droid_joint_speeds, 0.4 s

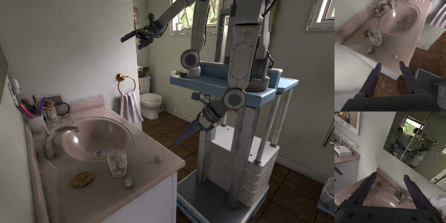R joints 44 -15 146 91 62 32, 630 -227 1373, 88 38 -30, 46 -82 33, 80. L joints 14 40 137 103 43 4, 644 111 1045, 35 -60 -72, -86 -51 1, 52. Torso joints 883. Camera 1033 484 1382, -60 -69 -40, -76 65 0

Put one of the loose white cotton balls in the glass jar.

[0.00, 0.00, 0.00, 0.00, 0.00, 0.00, 0.00, -0.80, 0.30, -0.47, 0.24, -0.69, 0.39, 0.38, 0.000]
